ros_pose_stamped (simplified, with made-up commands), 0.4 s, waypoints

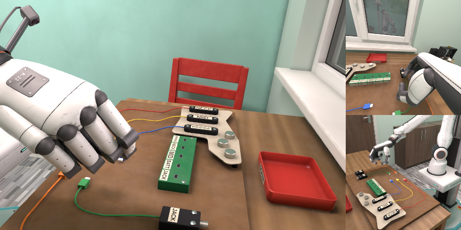R 533 -146 867, 37 35 -86, 87 -46 19, 10, tips 24 44 154, 25 89 156, 9 62 105, -14 57 94, -30 55 85. Base. Camera 673 -515 1106, -12 91 -40, 99 15 6
pose: {position: {x: 0.5335, y: -0.1460, z: 0.8670}, orientation: {x: -0.813, y: -0.517, z: -0.262, w: 0.050}}
gripper: {position: 0.0104}
thumb: {thumb_x: 0.0241, thumb_y: 0.0437, thumb_z: 0.1544}
index: {index_x: 0.0250, index_y: 0.0893, index_z: 0.1563}
middle: {middle_x: 0.0088, middle_y: 0.0615, middle_z: 0.1051}
ring: {ring_x: -0.0141, ring_y: 0.0572, ring_z: 0.0938}
little: {little_x: -0.0299, little_y: 0.0554, little_z: 0.0846}
base: {forward: 0.0000, left: 0.0000, turn_left: 0.000}

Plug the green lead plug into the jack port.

pose: {position: {x: 0.4685, y: -0.1498, z: 0.8045}, orientation: {x: -0.701, y: -0.671, z: -0.174, w: 0.164}}
gripper: {position: 0.0105}
thumb: {thumb_x: 0.0239, thumb_y: 0.0436, thumb_z: 0.1545}
index: {index_x: 0.0247, index_y: 0.0888, index_z: 0.1568}
middle: {middle_x: 0.0087, middle_y: 0.0617, middle_z: 0.1051}
ring: {ring_x: -0.0142, ring_y: 0.0572, ring_z: 0.0946}
little: {little_x: -0.0295, little_y: 0.0555, little_z: 0.0847}
